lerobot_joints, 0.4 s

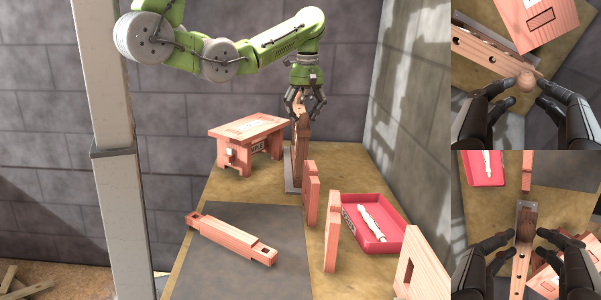R joints -17 -37 95 51 127 140 -23, 427 -89 233, 0 0 -100, -97 23 0, 34, tips 18 -25 146, 18 26 146, -18 24 147, -18 -25 147. L joints -6 2 58 54 117 152 39, 543 145 231, 0 0 -100, -9 100 0, 34, tips 18 25 146, 18 -25 147, -18 -25 147, -18 25 147. Torso joints 827. Base. Camera -31 -977 534, 22 90 -39, 97 -25 -2
{"right_j1.pos": -17.3, "right_j2.pos": -37.3, "right_j3.pos": 95.2, "right_j4.pos": 51.1, "right_j5.pos": 126.6, "right_j6.pos": 139.5, "right_j7.pos": -23.1, "right_grip.pos": 27, "right_thumb_x.pos": 18.2, "right_thumb_y.pos": -24.8, "right_thumb_z.pos": 146.4, "right_index_x.pos": 18.4, "right_index_y.pos": 25.5, "right_index_z.pos": 146.3, "right_middle_x.pos": -18.4, "right_middle_y.pos": 24.4, "right_middle_z.pos": 146.5, "right_ring_x.pos": -18.4, "right_ring_y.pos": -24.8, "right_ring_z.pos": 146.5, "left_j1.pos": -6.4, "left_j2.pos": 2.4, "left_j3.pos": 57.7, "left_j4.pos": 54.0, "left_j5.pos": 117.1, "left_j6.pos": 151.5, "left_j7.pos": 38.8, "left_grip.pos": 27, "left_thumb_x.pos": 18.4, "left_thumb_y.pos": 25.0, "left_thumb_z.pos": 146.5, "left_index_x.pos": 18.4, "left_index_y.pos": -25.2, "left_index_z.pos": 146.7, "left_middle_x.pos": -18.4, "left_middle_y.pos": -25.0, "left_middle_z.pos": 146.7, "left_ring_x.pos": -18.4, "left_ring_y.pos": 24.8, "left_ring_z.pos": 146.5, "t1.pos": 827.0, "forward.pos": 0.0, "left.pos": 0.0, "turn_left.pos": 0.0}

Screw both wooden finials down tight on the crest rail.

{"right_j1.pos": -17.4, "right_j2.pos": -41.5, "right_j3.pos": 94.5, "right_j4.pos": 56.4, "right_j5.pos": 125.2, "right_j6.pos": 141.1, "right_j7.pos": -79.6, "right_grip.pos": 28, "right_thumb_x.pos": 18.2, "right_thumb_y.pos": -24.7, "right_thumb_z.pos": 146.4, "right_index_x.pos": 18.4, "right_index_y.pos": 25.6, "right_index_z.pos": 146.1, "right_middle_x.pos": -18.4, "right_middle_y.pos": 24.7, "right_middle_z.pos": 146.6, "right_ring_x.pos": -18.4, "right_ring_y.pos": -24.5, "right_ring_z.pos": 146.6, "left_j1.pos": -5.0, "left_j2.pos": -0.9, "left_j3.pos": 59.6, "left_j4.pos": 55.6, "left_j5.pos": 116.7, "left_j6.pos": 151.8, "left_j7.pos": 92.4, "left_grip.pos": 27, "left_thumb_x.pos": 18.4, "left_thumb_y.pos": 24.7, "left_thumb_z.pos": 147.0, "left_index_x.pos": 18.4, "left_index_y.pos": -25.1, "left_index_z.pos": 146.8, "left_middle_x.pos": -18.4, "left_middle_y.pos": -25.1, "left_middle_z.pos": 146.6, "left_ring_x.pos": -18.4, "left_ring_y.pos": 24.4, "left_ring_z.pos": 146.6, "t1.pos": 829.8, "forward.pos": 0.0, "left.pos": 0.0, "turn_left.pos": 0.0}
